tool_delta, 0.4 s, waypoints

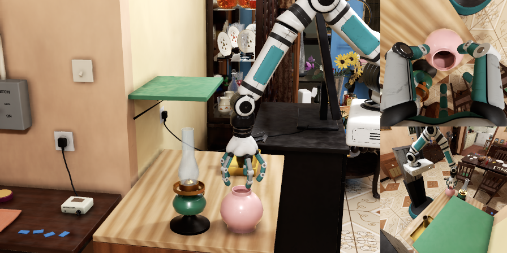R 158 624 1509, 0 100 0, -34 0 -94, 97, tips 0 -56 146, 54 -17 146, 33 45 146, -33 46 146, -53 -17 146. Base. Camera 803, -1 28 96, 100 2 0

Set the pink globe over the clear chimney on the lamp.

R500501527500500500479t500512500i488504500m493490500r507490500l512504500 B500500500
